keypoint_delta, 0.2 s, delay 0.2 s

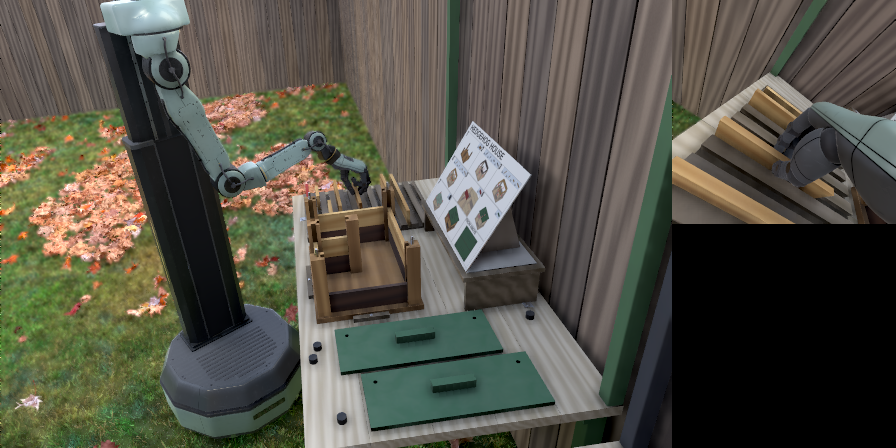R 2 850 1764, 7 100 1, 99 -7 9, 9, tips 19 40 149, 31 68 150, 8 69 150, -13 48 80. Base. Camera 897, -5 49 87, 100 9 0

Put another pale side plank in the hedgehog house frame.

R500463496510500500491501498t504533487i497485494m499486493r500500494 B500500500
